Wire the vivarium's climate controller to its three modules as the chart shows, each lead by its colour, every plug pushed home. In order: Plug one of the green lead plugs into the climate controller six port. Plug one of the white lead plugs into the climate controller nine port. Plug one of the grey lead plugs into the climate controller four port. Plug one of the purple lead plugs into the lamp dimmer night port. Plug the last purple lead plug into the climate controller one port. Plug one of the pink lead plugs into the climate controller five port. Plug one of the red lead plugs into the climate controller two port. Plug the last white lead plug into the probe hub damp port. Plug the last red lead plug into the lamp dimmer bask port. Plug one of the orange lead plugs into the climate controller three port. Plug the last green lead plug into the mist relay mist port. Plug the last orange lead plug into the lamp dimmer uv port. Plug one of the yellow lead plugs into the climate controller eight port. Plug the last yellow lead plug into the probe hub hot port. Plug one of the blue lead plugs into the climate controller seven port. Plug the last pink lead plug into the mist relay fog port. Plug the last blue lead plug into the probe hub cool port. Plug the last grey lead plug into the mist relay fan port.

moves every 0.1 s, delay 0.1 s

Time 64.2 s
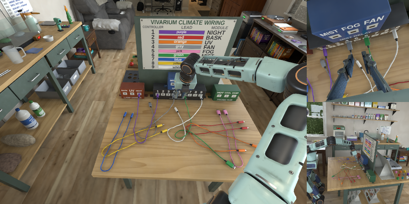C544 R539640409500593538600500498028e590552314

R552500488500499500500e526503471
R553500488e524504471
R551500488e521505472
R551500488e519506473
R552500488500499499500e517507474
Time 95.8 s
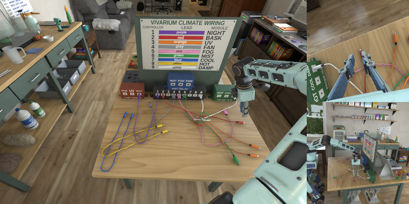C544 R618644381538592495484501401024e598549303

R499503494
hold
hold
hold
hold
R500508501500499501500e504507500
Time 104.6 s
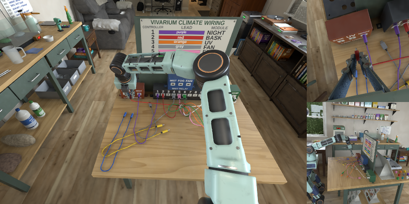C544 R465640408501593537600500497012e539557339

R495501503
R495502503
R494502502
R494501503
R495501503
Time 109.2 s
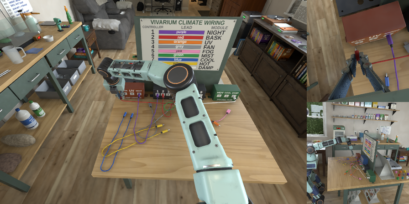C544 R448649417501593538600500497012e519569342

R493499498
R493499498e498503500
R493499499
R493499499
R492499499
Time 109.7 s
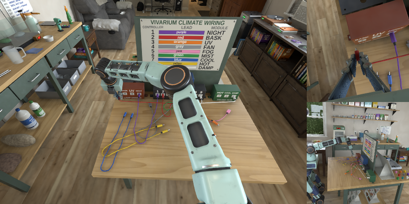C544 R445649416501593537600500497012e517570342

R493500499
R493500499
R493500499
R493499498
R493499498
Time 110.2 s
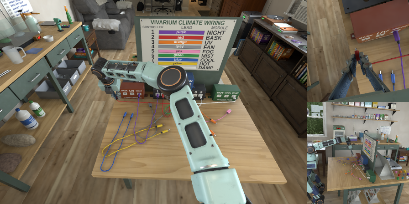C544 R442648415501593537600500497012e514570341

R494499499
R494500499
R494500498
R494500498
R495500499
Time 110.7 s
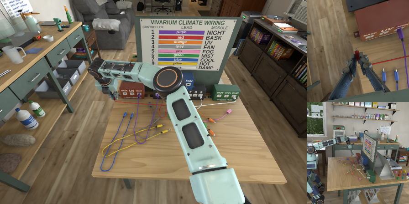C544 R439648414501593537600500497012e512570341

R495500499
R494499499
R493499498
R494499499
R496500499
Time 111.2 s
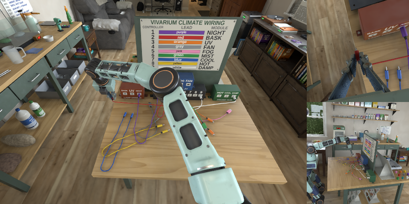C544 R436648413501593537600500497012e509571340

hold
R499500500
hold
hold
hold
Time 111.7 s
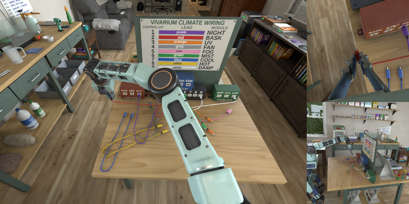C544 R435648413501593537600500497012e508571340

hold
hold
hold
R509501502
R519502503e520498505
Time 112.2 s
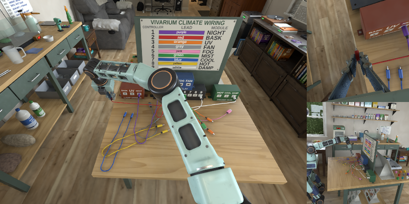C544 R435648413501593538600500497012e508571340

R525502505
R527503505
R524502505
R522502506
R517502506
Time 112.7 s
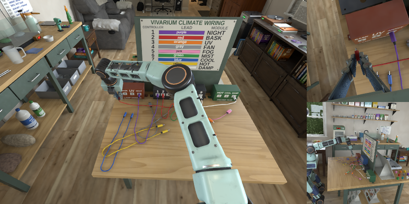C544 R447649415500593538600501497012e519569342

R511501505
R505500503
R502500501
hold
hold
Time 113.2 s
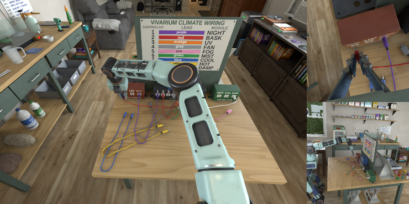C544 R452649418501593537600501497012e523568342

hold
hold
R499501501
R499503503
R499504504
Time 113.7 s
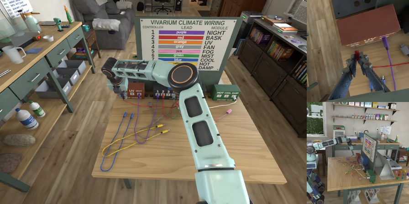C544 R452649418501593538600500497012e523569342

R499502505
R500500506
R500500506
R500500506
R500500506
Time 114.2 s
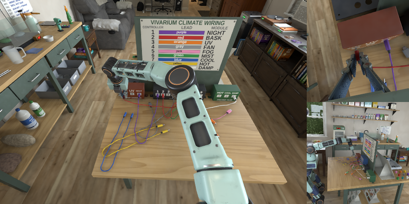C544 R452650420501593537600500497012e521570343

R500500507
R500501509e498506501
R500501510e496507502
R500501512e497506501
R500501513
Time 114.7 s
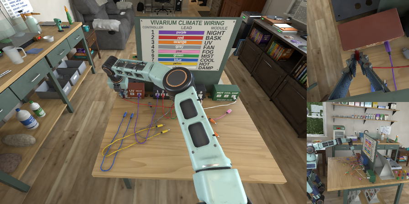C544 R452650422501593536600500497012e519573343

hold
R500500509
R500500506
R500500504
R500500502
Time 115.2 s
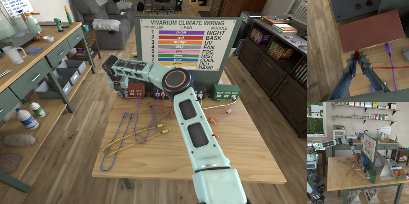C544 R452650423501593536600500497012e519573343

R500500500
hold
hold
R500500500500500500510
R500500500500500500507
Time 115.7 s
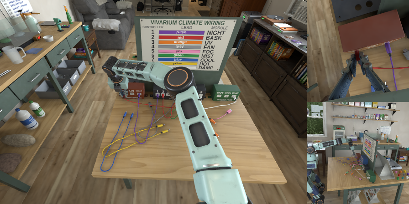C544 R452651422501593537600500497012e520572343

hold
hold
R500497499
R500487494
R504478489500502500505
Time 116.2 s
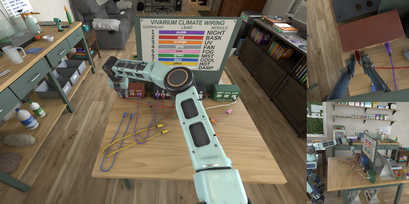C544 R452650422501593537600500497019e520572343

R518476483500508500500
R534480481500515500500e528475495
R548487481499521500500e532478494
R556493481499527500500e530479493
R557497483499531499500e524483493
